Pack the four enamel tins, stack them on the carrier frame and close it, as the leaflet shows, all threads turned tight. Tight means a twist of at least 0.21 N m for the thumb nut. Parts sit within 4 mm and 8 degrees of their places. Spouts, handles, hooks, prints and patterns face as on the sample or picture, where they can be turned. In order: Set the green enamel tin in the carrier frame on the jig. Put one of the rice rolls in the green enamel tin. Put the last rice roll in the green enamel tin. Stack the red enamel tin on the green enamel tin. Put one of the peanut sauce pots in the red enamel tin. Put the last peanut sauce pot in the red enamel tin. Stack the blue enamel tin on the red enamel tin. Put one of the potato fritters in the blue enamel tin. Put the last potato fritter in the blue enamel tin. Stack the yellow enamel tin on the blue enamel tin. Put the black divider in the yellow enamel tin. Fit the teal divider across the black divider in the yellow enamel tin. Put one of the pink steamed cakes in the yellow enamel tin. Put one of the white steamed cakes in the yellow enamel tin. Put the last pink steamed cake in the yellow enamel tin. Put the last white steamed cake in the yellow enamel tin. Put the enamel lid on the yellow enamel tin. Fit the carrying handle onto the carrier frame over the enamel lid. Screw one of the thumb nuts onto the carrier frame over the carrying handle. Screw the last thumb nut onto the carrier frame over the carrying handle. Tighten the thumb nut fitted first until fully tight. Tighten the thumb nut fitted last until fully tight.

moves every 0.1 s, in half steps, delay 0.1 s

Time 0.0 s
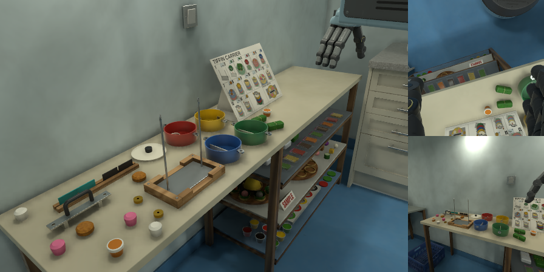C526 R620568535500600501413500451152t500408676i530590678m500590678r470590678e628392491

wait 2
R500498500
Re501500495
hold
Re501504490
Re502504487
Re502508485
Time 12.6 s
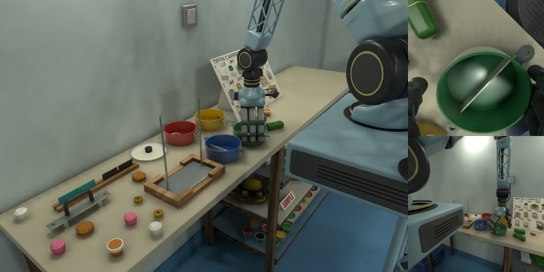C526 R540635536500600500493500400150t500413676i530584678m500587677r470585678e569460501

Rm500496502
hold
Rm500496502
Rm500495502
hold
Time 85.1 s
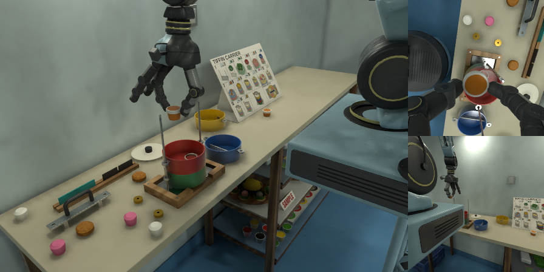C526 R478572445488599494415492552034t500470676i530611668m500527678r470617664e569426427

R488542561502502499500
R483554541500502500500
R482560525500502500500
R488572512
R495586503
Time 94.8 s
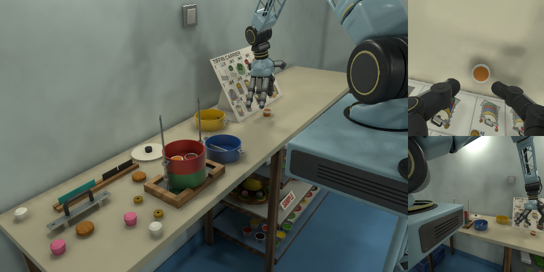C526 R564622592516598506446514417047t500464676i530622659m500534678r470622659e576471513

R497556499
R499552498
R499544498
R500532500
R502522499
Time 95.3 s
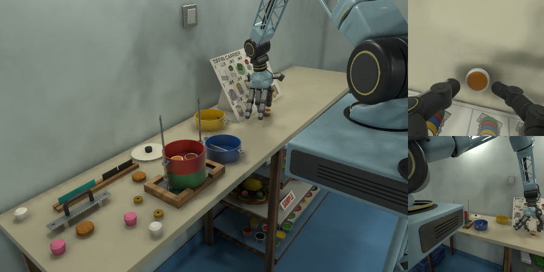C526 R564635593517598506446514417047t500464676i530622659m500534678r470622659e574479518

R502510499
hold
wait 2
Rt500504500i500502498m500496500r500502498
Rt500506500m500495500
Rm500495500
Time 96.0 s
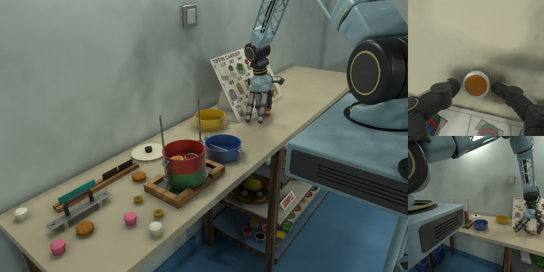C526 R564638592516598506446514417047t500464676i530622659m500534678r470622659e574481519

Rt500506500m500495500
Rt500506500m500495500
Rt500506500m500495500
Rt500502499m500496499
Rt500502499i500500499m500495498r500500499
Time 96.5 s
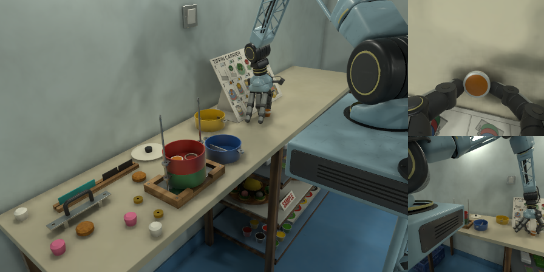C526 R564638592516598506446514417034t500471677i530621660m500528679r470621660e574481519

Ri500498502r500498502
Rt500505499i500497502m500493499r500497502
Ri500499501m500494499r500499501
hold
hold
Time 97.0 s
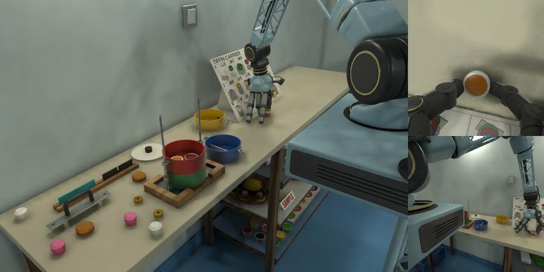C526 R564638592516598506446514417032t500471676i530615665m500527678r470615665e574481519

R500480500
R499462498
R494450490501498502500
R486452478500496500500
R472450461500490500500e485452460
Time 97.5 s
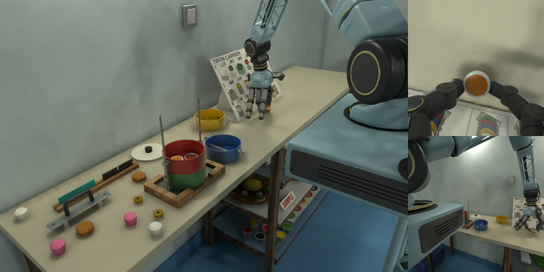C526 R563632592516599506447514416032t500472676i530617664m500527678r470617664e575477517

R460448442500486500500
R452444429500482500500
R448442422500480500500
R446442418497478499500
R445442417497476499500
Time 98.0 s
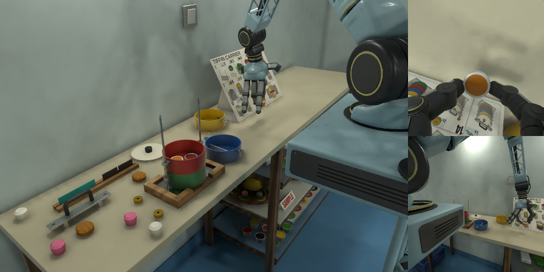C526 R554619577515598509458515410032t500472676i530617663m500527678r470617664e571462503

R445444417497474499500
R446444418500474500500
R445444417500474500500
R445446417498474501500
R443446418497472499500
